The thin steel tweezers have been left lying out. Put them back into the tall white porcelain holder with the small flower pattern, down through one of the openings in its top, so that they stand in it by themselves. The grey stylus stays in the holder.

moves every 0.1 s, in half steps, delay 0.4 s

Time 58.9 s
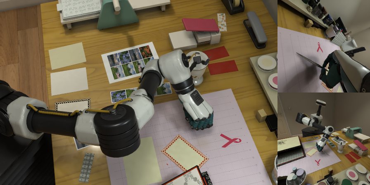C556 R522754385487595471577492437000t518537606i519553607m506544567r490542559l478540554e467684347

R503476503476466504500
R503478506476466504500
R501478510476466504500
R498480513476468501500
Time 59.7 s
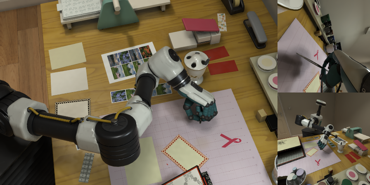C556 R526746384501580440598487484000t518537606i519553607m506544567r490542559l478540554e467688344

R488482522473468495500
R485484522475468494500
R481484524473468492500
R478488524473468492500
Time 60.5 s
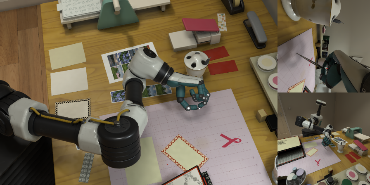C556 R524739391534554423594486532000t518536606i519553607m506544567r490542559l478540554e468691344

R464474521478476485500
R470446523482480487500
R485416528487486493500
R501396538492490494500
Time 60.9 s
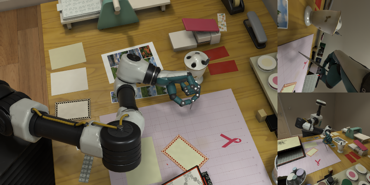C556 R520736396554536424584488553000t518536606i519553607m506544567r490542559l478540554e468696343

R512392547494492494500
R517402558494494494500
R521414565496496496500
R521436571497496497500
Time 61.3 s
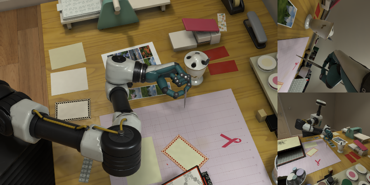C556 R516727401567522429574489566000t517536606i519553607m506544567r490542559l478540554e468697342

R520460570499496499500
R516482560
R512500550
R506506530t500504498i500498499
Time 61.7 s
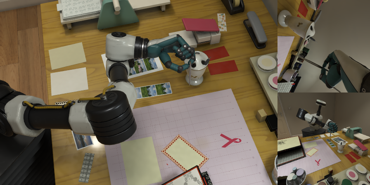C556 R520708412570517431571489569000t517536606i519553607m506544567r490542559l478540554e463671354

R503504514
hold
hold
hold
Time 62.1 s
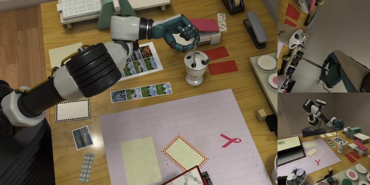C556 R524704425571516431570490570000t517536606i519553607m506544567r490542559l478540554e457655372

R493500504507498499500
R490506507511498497500
R491512505513500499500
R493516501510500499500
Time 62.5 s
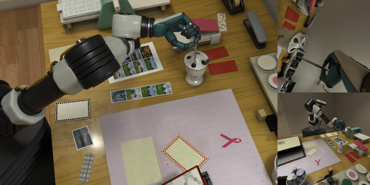C556 R524705426571516432570490571000t517537606i519553607m506544567r490542559l478540554e456654375

R497518500
R497518500501500499500
R499518501
R499516501
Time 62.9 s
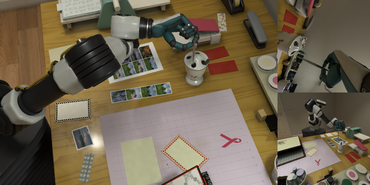C556 R523707427572520433569485570000t517537606i519553607m506544567r490542559l478540554e456655375

hold
R497500500
hold
R497496500
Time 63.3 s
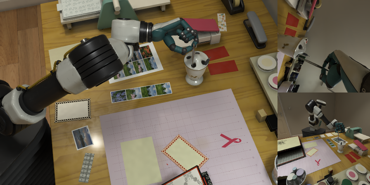C556 R523711428572521434569483570000t517537606i519553607m506544567r490542559l478540554e458656377

hold
R499502501
R500512503
R503524506
R503534506
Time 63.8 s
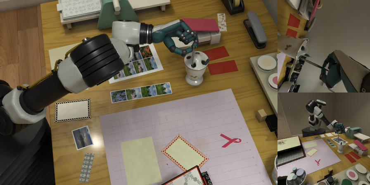C556 R523713428572521434569483570000t517537606i519553607m506544567r490542559l478540554e459657378

R500538506
R499540504
R499540504
R500538503
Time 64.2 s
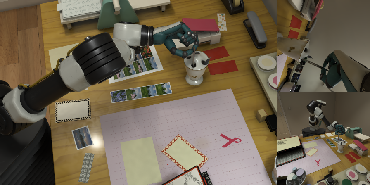C556 R524716429572521434569483570000t517537606i519553607m506544567r490542559l478540554e459658380

R500530503
R499522501
R497512503
R497504500
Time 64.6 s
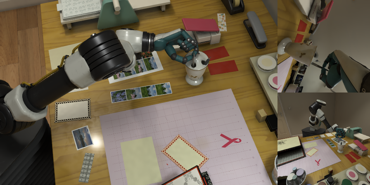C556 R525725430572521434569483570000t517537606i519553607m506544567r490542559l478540554e462661385

hold
hold
R497496500
Rt501503499i500498500
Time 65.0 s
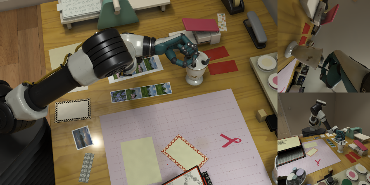C556 R525730430572520434569483570000t517537606i519553607m506544567r490542559l478540554e463664388

Rt500501500i500499500
Rt500499500i500501500
Rt500496500i500503499
Rt500494501i499506500
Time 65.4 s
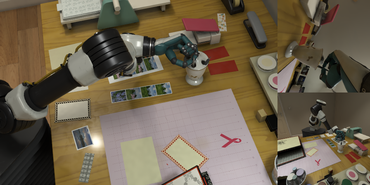C556 R525730430572521434569483570000t517537606i519553607m506544567r490542559l478540554e463664388

Rt500495501i499509500m500500502r500500502l500500502
Rt500497500m500500505
Rm500500505
R497494500m500500505r500500502l500500502
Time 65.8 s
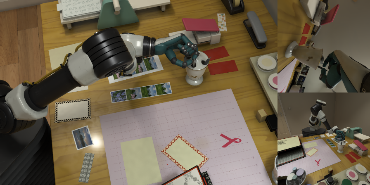C556 R525730430572521434569483570000t517534606i519555607m506544567r490542559l478540554e463664388

R491486503
R484474504r500500502
R469454505503498503500r500500502l501500501
R455438505508496506500t500494500i499506500r500500502
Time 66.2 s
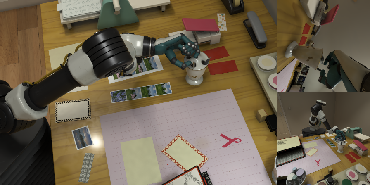C556 R525730430572521434569483570008t517531606i518563608m506543572r490542561l478540556e463664388

R449434499517492514500t498482504i497517504l500500501
R449440493522490520500t498482512i497524516r500499501l500499501
R451442486526490525500t499477516i499533515r500499501
R448442483526488525500t501473511i500525507
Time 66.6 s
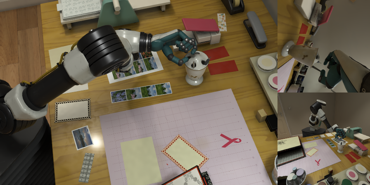C556 R521724431572522435569483570008t517530606i518564608m506543574r490541564l478540558e461661388

R447444482522490523500t500479504i501512500l501500501
R447450482517492517500r500500501
R455458485510496510500t499497499
R466468488
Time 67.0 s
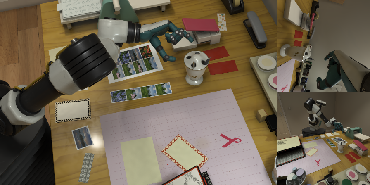C556 R512714430572542444567481572052t516504622i515599624m506543574r490541565l478539559e454652373

R480482494501500501500
R492490497
hold
hold
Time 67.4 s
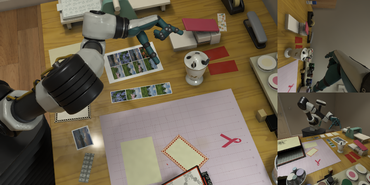C556 R502705427570555453565480574071t515488623i515605624m506543574r490541566l479539560e448649357

hold
hold
hold
hold
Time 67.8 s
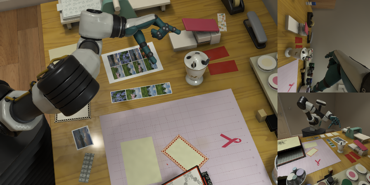C556 R501704427569555453565480574071t515488623i515605624m506543574r490541566l479539560e446648356

hold
hold
hold
hold
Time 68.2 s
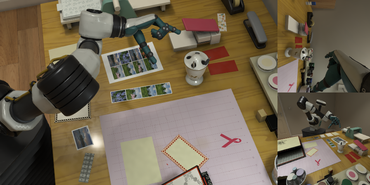C556 R501704427569555453565480573071t515488623i515605624m506543574r490541566l479539560e446648356

hold
hold
hold
hold
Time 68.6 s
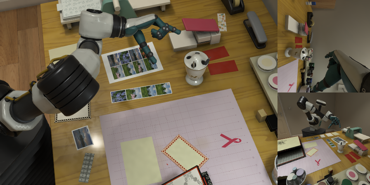C556 R501704427569555453565480573071t515488623i515605624m506543574r490541566l479539560e446648356

done
